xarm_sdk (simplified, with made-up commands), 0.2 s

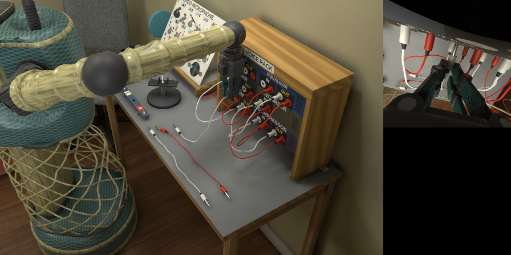R 782 -57 1025, 1 1 -100, 64 -77 0, 13. Camera 834 -1209 1827, -13 75 -65, 99 15 -3
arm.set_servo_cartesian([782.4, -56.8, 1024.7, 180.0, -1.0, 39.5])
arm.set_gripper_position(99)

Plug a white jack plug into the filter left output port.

arm.set_servo_cartesian([784.8, -55.4, 1024.4, 179.7, -4.2, 39.5])
arm.set_gripper_position(0)
